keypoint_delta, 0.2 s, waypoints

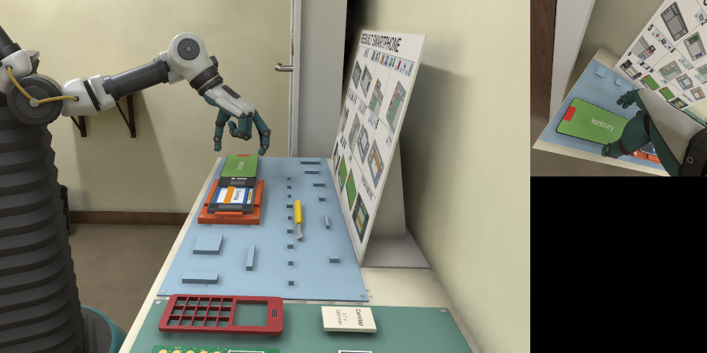R -55 254 905, 0 100 0, 98 0 -21, 85, tips 15 -3 124, 24 97 125, 6 97 125, -10 40 66, -22 39 59. Base. Camera 1132, 0 34 94, 100 0 0

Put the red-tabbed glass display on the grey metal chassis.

R499514515499500483504499518t500500500m500500500r500500500l501500500 B500500500
